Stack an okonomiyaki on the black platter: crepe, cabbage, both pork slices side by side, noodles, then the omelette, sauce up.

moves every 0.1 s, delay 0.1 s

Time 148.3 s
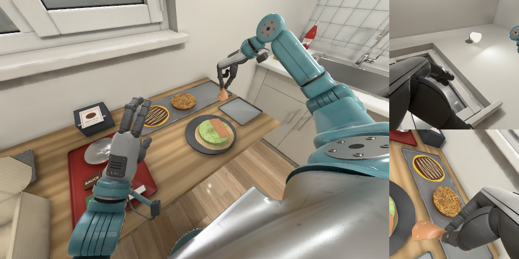C549 R531571374500600500408500539000t514537625i517552626m507545562e596556320 L470558305510520597486597482096t515512623i521394624m504394625e440613198 E466549

hold
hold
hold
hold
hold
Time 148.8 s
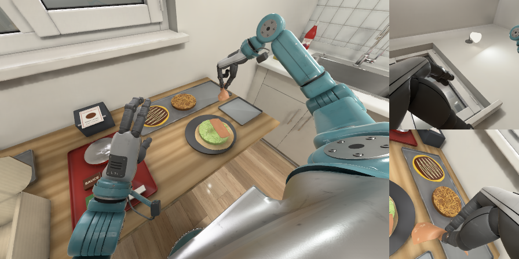C549 R531571374500600500408500539000t514537625i517552626m507545562e596556320 L470558305510520597486597482096t515512623i521394624m504394625e440613198 E466549

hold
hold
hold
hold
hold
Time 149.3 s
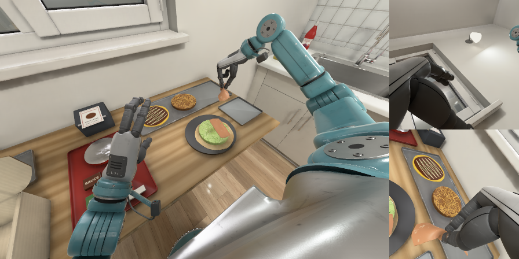C549 R531571374500600500408500539000t514537625i517552626m507545562e596556320 L470558305510520597486597482096t515512623i521394624m504394625e440613198 E466549

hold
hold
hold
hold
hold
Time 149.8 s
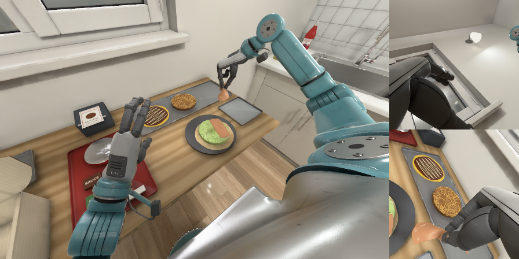C549 R531571374500600500408500539000t514537625i517552626m507545562e596556320 L470558305510520597486597482096t515512623i521394624m504394625e440613198 E466549

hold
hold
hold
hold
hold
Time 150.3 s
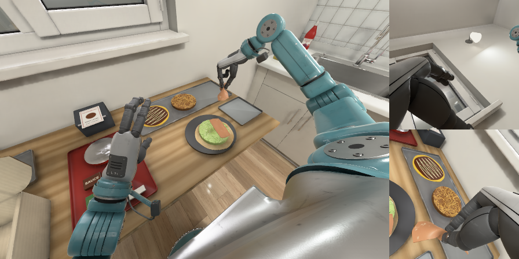C549 R531571374500600500408500539000t514537625i517552626m507545562e596556320 L470558305510520597486597482096t515512623i521394624m504394625e440613198 E466549

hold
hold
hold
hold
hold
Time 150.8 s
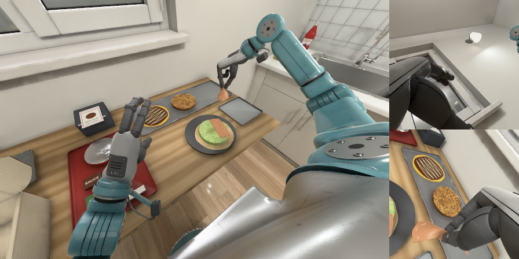C549 R531571374500600500408500539000t514537625i517552626m507545562e596556320 L470558305510520597486597482096t515512623i521394624m504394625e440613198 E466549

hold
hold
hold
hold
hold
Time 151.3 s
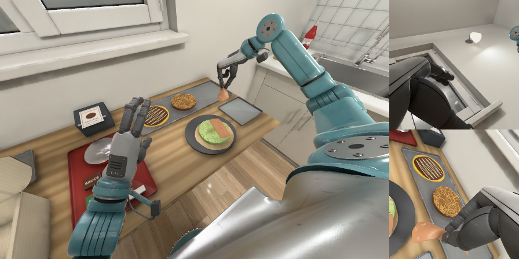C549 R531571374500600500408500539000t514537625i517552626m507545562e596556320 L470558305510520597486597482096t515512623i521394624m504394625e440613198 E466549

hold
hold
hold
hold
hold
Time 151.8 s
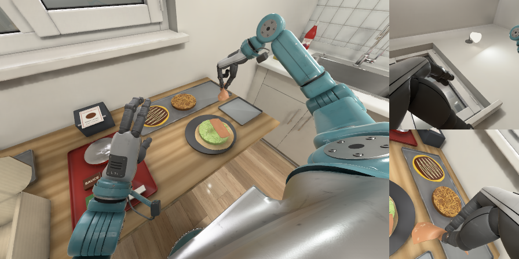C549 R531571374500600500408500539000t514537625i517552626m507545562e596556320 L470558305510520597486597482096t515512623i521394624m504394625e440613198 E466549

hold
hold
R499501498500498500500
R493505485500489500500
R486510471500480500500
R483513464500475500500
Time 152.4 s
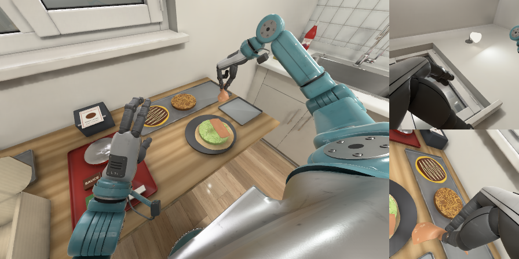C549 R530572372500600500406500533000t514537625i517552626m507545562e596556320 L470558305510520597486597482096t515512623i521394624m504394625e440613198 E466549

R483513463500474500500
R482513462499474500500
R481514460499474500500
R481514460500475500500
R482515462500476500500
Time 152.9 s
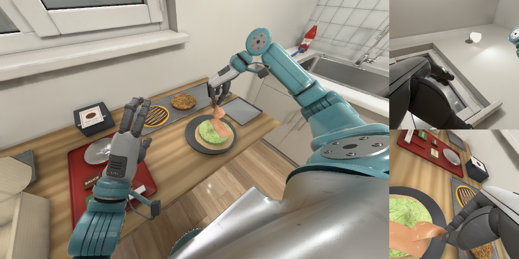C549 R521579352500600500401500488000t515537625i517552626m507545562e594561319 L470558305510520597486597482096t515512623i521394624m504394625e440613198 E466549

R484518467499480500500
R487521474499486500500
R493525485499493500500
R498526494500497500500
R500525499
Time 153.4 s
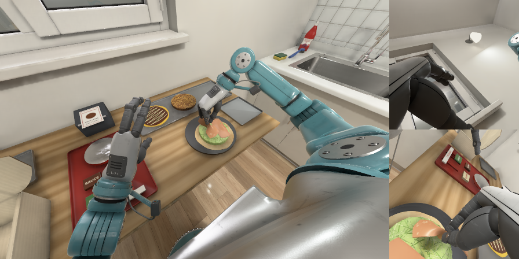C549 R513589337501600500409500458000t515537625i517552626m507545562e590568319 L470558305510520597486597482096t515512623i521394624m504394625e440613198 E466549

R500521500
R500513500
hold
hold
hold
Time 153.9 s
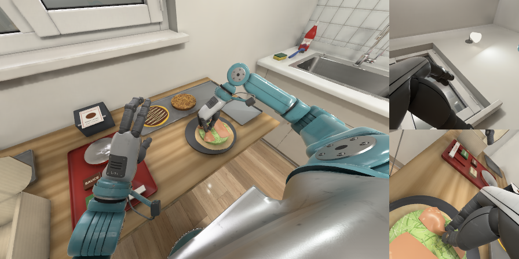C549 R513598337501600500409500457000t515537625i517552626m507545562e592571316 L470558305510520597486597482096t515512623i521394624m504394625e440613198 E466549

R500499501
Rt501507497i501494497m500499503
R500499500t501496499i500507500m500499506
R500499500t501489500i499516500m499499510
Rt501487500i499517500
R500497500t500491500i499512500m500500505
